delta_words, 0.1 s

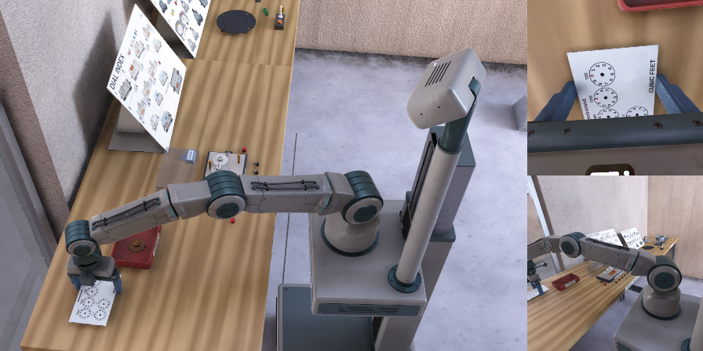R -413 1469 888, 1 100 1, 99 -1 -11, 98. Base. Camera 1489, 1 75 66, 100 -2 0

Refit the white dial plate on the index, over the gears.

R right 0 close 7 B500500500
